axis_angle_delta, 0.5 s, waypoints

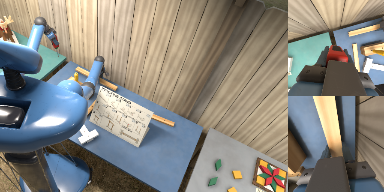R 693 -270 34, 0 0 -100, 90 -43 0, 38. L 782 82 308, 31 -23 -92, -76 -64 -9, 46. Base. Camera -657 -482 1544, 63 -9 -77, 4 -99 15

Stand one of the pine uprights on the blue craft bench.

right position: 2.0 0.9 13.7; rotation: -0.88 -0.17 0.44 29.8; gripper: 2.8
left position: -0.1 0.0 0.2; rotation: -0.09 -1.00 0.03 0.1; gripper: 3.6
base: 0.0 0.0 0.0
